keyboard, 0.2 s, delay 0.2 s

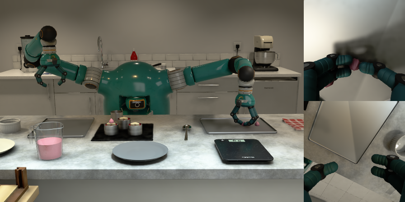R -464 258 1612, 0 100 -1, -83 0 -56, 55, tips 0 -36 135, 12 36 135, -12 36 135. L 413 440 1548, 0 100 -1, -78 0 62, 10, tips 0 16 130, 12 -11 131, -12 -12 131. Base. Camera 448, 0 21 98, 100 1 0

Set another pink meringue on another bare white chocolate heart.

R> x1 L> r14 x10
